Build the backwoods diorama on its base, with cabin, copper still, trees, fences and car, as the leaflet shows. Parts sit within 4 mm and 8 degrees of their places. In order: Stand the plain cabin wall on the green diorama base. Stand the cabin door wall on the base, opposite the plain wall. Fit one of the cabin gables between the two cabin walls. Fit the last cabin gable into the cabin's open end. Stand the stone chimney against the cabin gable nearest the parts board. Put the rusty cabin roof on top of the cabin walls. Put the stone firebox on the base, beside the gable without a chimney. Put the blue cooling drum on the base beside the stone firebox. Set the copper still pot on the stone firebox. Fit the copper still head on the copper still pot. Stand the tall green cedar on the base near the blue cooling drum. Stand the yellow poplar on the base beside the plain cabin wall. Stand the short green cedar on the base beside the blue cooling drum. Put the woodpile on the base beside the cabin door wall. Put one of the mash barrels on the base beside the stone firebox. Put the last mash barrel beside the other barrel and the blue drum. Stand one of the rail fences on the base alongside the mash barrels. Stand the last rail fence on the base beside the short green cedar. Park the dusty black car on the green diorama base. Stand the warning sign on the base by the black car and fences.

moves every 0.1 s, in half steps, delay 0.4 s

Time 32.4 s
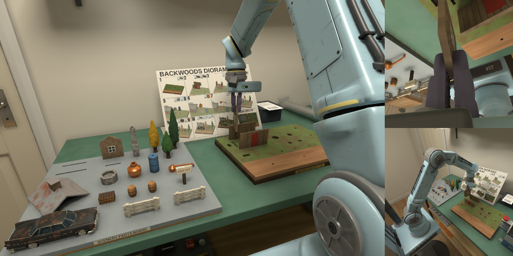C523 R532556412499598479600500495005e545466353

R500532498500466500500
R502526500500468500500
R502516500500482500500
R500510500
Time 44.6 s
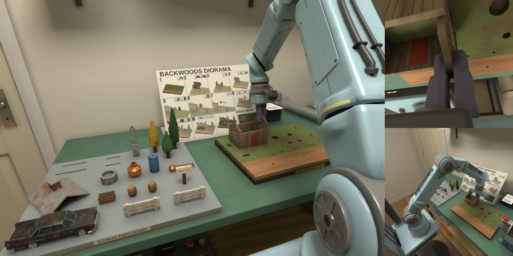C523 R557569421506598480594501533005e556474362

R500506500
R500510500
R500510500
R500508500
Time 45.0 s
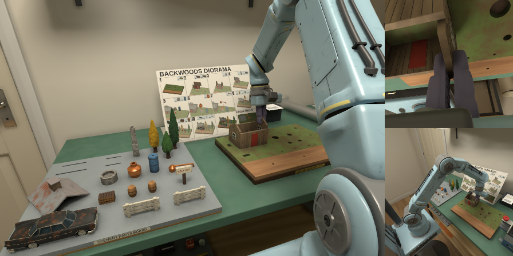C523 R557570420506598480595501533005e556475363

hold
hold
R500502500500500500508
hold
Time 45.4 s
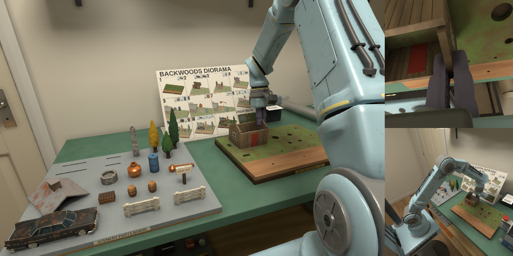C523 R557572420506598480595501533005e556476363

hold
hold
R498498500
R496496499
R496486499
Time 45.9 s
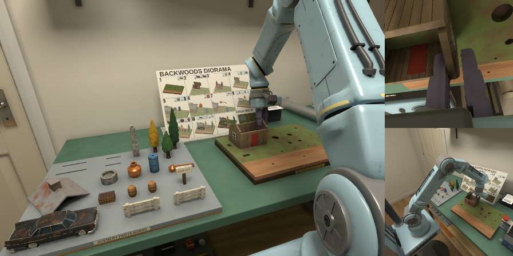C523 R557572420506598480595501533014e556476363

R498470500
R494454499500498500515
R484440497500494500500
R463440493500486500500
